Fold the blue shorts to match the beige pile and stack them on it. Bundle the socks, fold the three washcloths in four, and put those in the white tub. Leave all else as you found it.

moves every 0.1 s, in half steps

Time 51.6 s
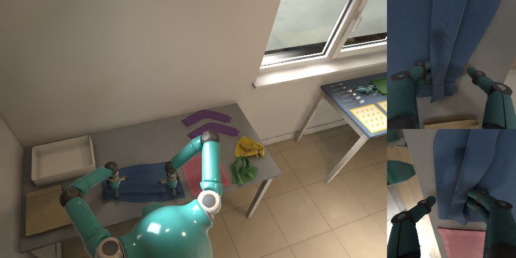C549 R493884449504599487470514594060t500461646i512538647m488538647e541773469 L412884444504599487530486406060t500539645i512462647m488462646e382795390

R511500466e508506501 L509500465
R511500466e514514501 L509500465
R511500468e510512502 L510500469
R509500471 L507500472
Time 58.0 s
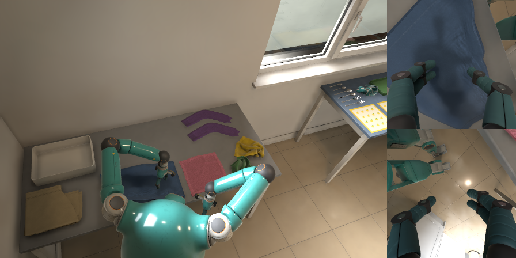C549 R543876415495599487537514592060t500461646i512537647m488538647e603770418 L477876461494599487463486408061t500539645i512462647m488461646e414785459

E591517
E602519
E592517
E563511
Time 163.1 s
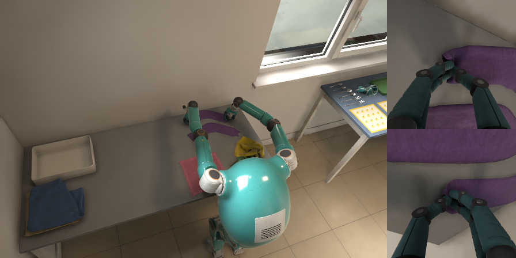C549 R590887613482596519405478521000t500492646i512504648m488502647e657834552 L516887600492597524578491562000t500505647i512497648m488492648e533824513

Rt500523486i500479489m500482490 Lt500495498i500503499m500503499
R500506500t500530480i500474484m500478486 Lt500483491i500512494m500511494
Rt500525483i500478486m500479487 Lt500472484i500519489m500519490
Ri500480488 Lt500468478i500523486m500525486
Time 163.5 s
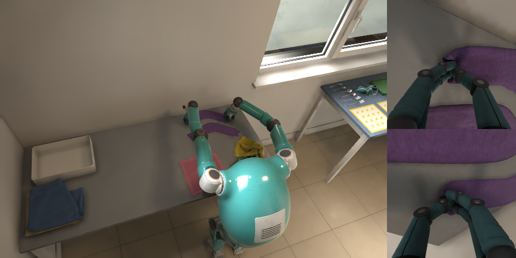C549 R590887613481596519405477521000t500499643i512497645m488498645e657834552 L516887600492597524578491562000t500504646i512501646m488494647e533824513

Ri500481488
Lt500471480i500521487
hold
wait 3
R503500499 L500500500i500519488e486498498
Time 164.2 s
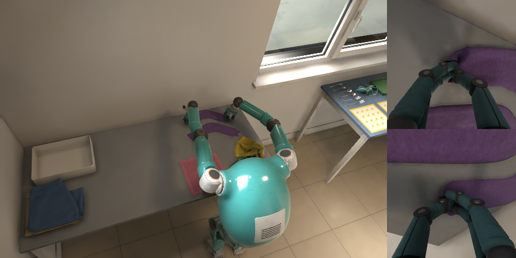C549 R590887613481596519405477521000t500499643i512497645m488497644e657834552 L516887600492597524578491562000t500501645i512504645m488494647e533824513

R503498499 L500496500e471496495
R501492498t500521487i500483490m500483490 L500492500t500474483i500517489m500522488e470494493
R501488498t500515491i500487493m500488493 L501488498t500480487i500513492m500518491e472492493
R500484500t500510495i500492496m500492496 L502484496t500485492i500508495m500513494e474490494
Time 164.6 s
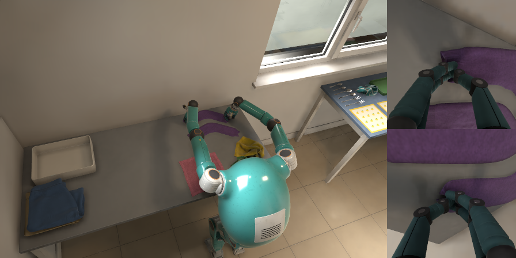C549 R590886613482596519405478521000t500499643i512497645m488497645e657833552 L516886600492597524578491562000t500501645i512503645m488494647e527823512

R501484498t500508496i500493497m500493497 L500484496t500487493i500507496m500512495
R499484497i500492496 L501488498
R501488498t500512493i500489494m500489494 L501488498
R501490498t500515491i500487493m500487493 L503488499
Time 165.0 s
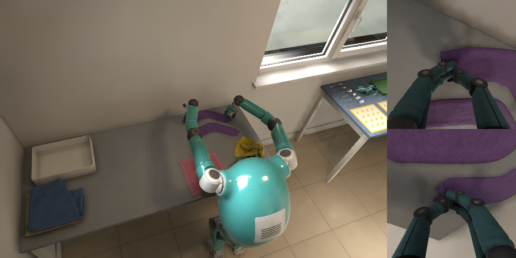C549 R590882613481596519405478521000t500498644i512498646m488498645e658832552 L516882600492597524578491562000t500502645i512502646m488494647e524821511

R501492498t500518489i500485491m500485491 L499492497
Rt500496502i500506501m500506501
Ri500507501
hold
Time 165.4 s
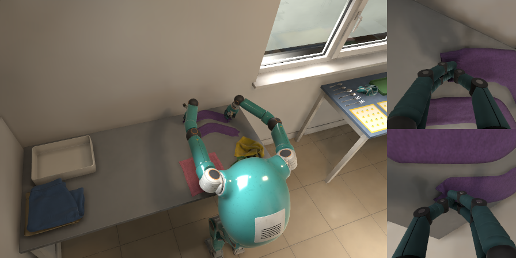C549 R590882612481596519405478521000t500498644i512502646m488501646e658831553 L516881600492597524578491562000t500502645i512502646m488494647e522820511

Rt500501499i500500499m500499499
Rt500502498i500498498m500498498
Rt500500499i500500499m500500499
Rt500496501i500502501m500502501
hold
R497500501499502497500t500493502i500506502m500506502
R497498501497502496500t500480503i500519503m500519503
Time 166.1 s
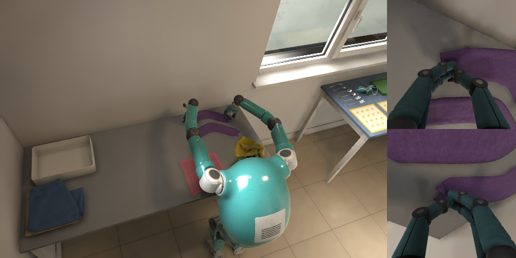C549 R590882612482597519405478522000t500498643i512502645m488502645e657831553 L516881600492597524578491562000t500502645i512502646m488494647e522820511

R497498501497500496500t500471503i500532503m500532503
R499500502498500495500t500471501i500526501m500526501
R497498501496500494500i500518499m500518499
R495498502496500494500
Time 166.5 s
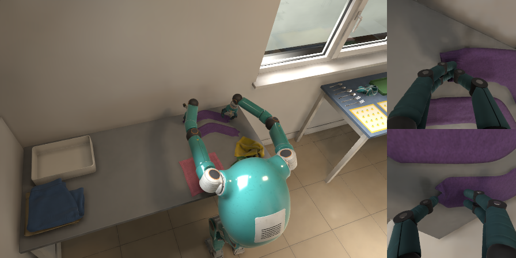C549 R590881613486598516404483522051t500465645i512533648m488533647e654830553 L516881600492597524578491562000t500502645i512502646m488494647e522820511

R496500503498502495500t500498500i500504499m500504499
R499500502498502495500
R497498501497500496500
R497498501497500496500
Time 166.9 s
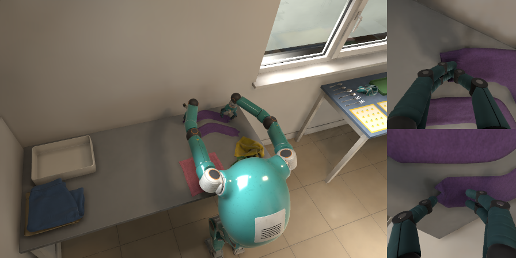C549 R589881613489598514404486523054t500464645i512535647m488535647e650829553 L516881600492597524578491562000t500502645i512502646m488494647e522820511

R497498501496500494500t500501501i500499500m500499500
R496498503496502494500
R495498502498502495500t500501500
R497500501498500495500
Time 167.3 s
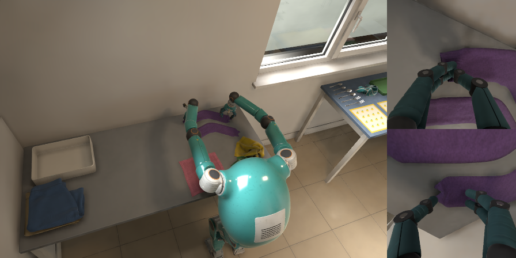C549 R588881613493599512404490524053t500465646i512534647m488534647e645827552 L516881600492597524578491562000t500502645i512502646m488494647e522820511

R497500501498500495500
R497498501498500495500
R497498501495500496500
R496500503495502496500
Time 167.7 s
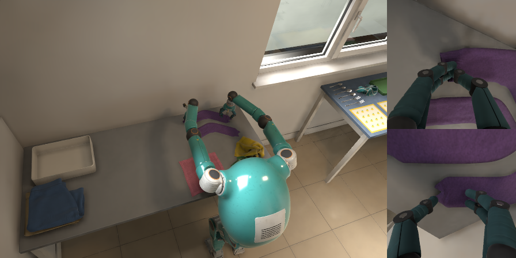C549 R588881613497599510403495524052t500465645i512534647m488534647e640826552 L516881599492597524578491562000t500502645i512502646m488494647e522820511

hold
R500498500501500498500
hold
R500500500
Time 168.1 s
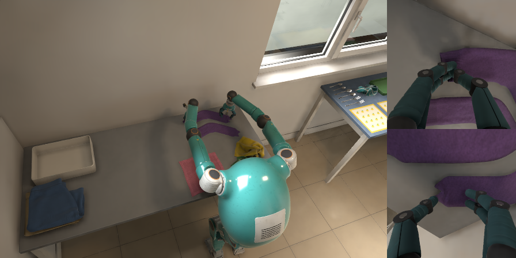C549 R588880613499600509403496525052t500465645i512534647m488534647e638825551 L516881600492597524578491562000t500502645i512502646m488494647e522820511

hold
hold
R500502500
R500506500
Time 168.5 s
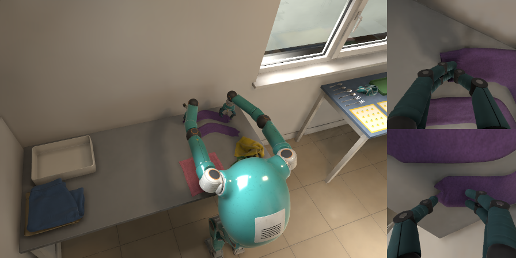C549 R588881614499600509403496525052t500465645i512534647m488534647e637825551 L516881599492597524578491562000t500502645i512502646m488494647e522820511

R500510500
R499510502
R497512501
R497514501
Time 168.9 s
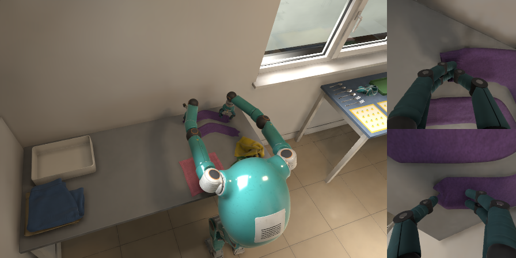C549 R587883614499600509403496525052t500465645i512534647m488534647e637826551 L516881599492597524578491562000t500502645i512502646m488494647e522820511

R497514501
R497514501
R498514499
R500512500
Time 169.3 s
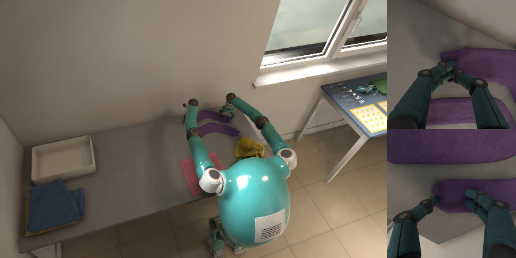C549 R587886614499600509403496525052t500465645i512534647m488534647e636827551 L516881599492597524578491562000t500502645i512502646m488494647e522820511

R499510502
R499508502
R498506499
hold
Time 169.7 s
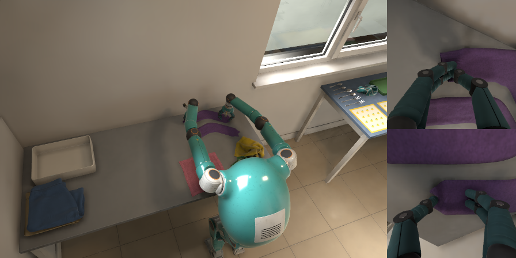C549 R587888614499600509403496525052t500465645i512534647m488534647e635828550 L516881599492597524578491562000t500502645i512502646m488494647e522820511

hold
Rt500501500i500499500m500499500
Rt500505500i500495500m500495500
hold
Rt500505500i500495500m500495500
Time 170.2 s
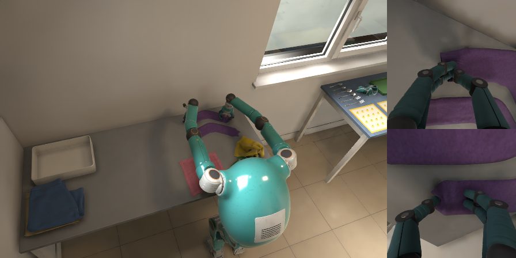C549 R587888614498600509403496525046t500469646i512532647m488531647e635828550 L516881599492597524578491562000t500502645i512502646m488494647e522820511

Rt500505500i500495500m500494500
Rt500505500i500495500m500494500
Rt500505500i500495500m500494500
R502502501t500505500i500495500m500494500
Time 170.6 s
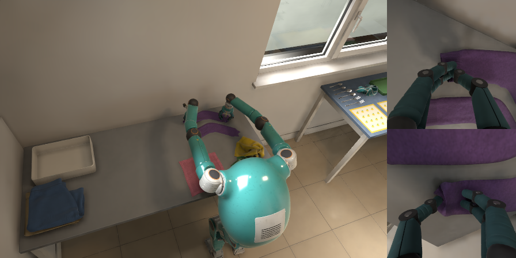C549 R587888614498600509403496525033t500475645i512527647m488524647e635828550 L516881599492597524578491562000t500502645i512502646m488494647e522820511

Rt500505500i500495500m500494500
Rt500505500i500495500m500494500
Rt500505500i500495500m500494500
Rt500505500i500495500m500494500
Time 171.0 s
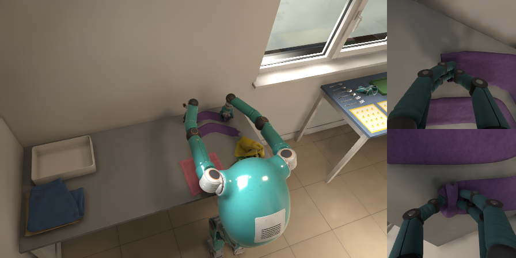C549 R587888614498600509403496525022t500481645i512523647m488517647e635828550 L516881599492597524578491562000t500502645i512502646m488494647e522820511

Rt500505500i500495500m500494500
Rt500505500i500495500m500494500
Rt500505500i500495500m500494500
Rt500505500i500495500m500494499
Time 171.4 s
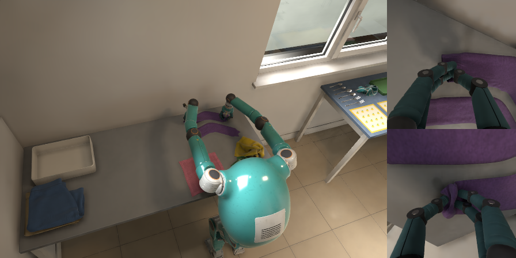C549 R587887614498600509403496525010t500487646i512519647m488510647e635828550 L516881599492597524578491562000t500502645i512502646m488494647e522820511

Rt500505500i500495500m500493499
Rt500505500i500495500m500494500
Rt500505500i500495500m500494500
Rt500506500i500495500m500493499
Rt500507499i500494500
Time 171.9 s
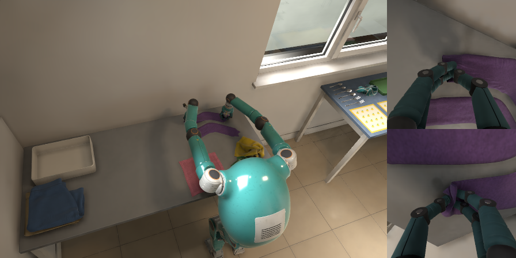C549 R587887614498600509403496525003t500491647i512514647m488507648e635828550 L516881599492597524578491562000t500502645i512502646m488494647e522820511

Rt500502498m500496498
Rt500502498i500494499
Ri500493499
hold
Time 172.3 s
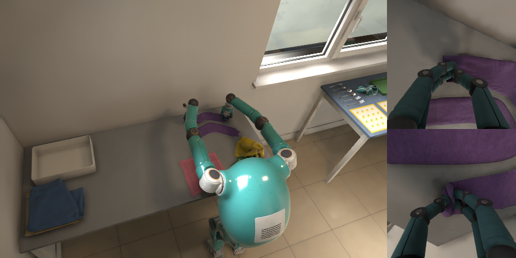C549 R587887614498600509403496525001t500490647i512510647m488507648e635828550 L516881599492597524578491562000t500502645i512502646m488494647e522820511

Ri500494500
Rt500510495i500494497m500491496
Rt500521489i500486493m500482491
Rt500530482i500478488m500475486
Rt500531480i500478488m500473485
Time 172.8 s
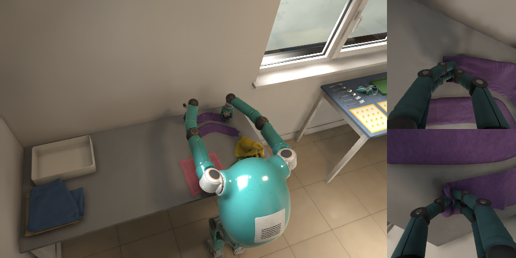C549 R587888614498600509403496525000t500492646i512507646m488506647e635828550 L516882599492597524578491562000t500502645i512502646m488494647e522820511

hold
hold
R500494500t500530481 L499496502
R500488500 L500494500
R498478499 L503490499
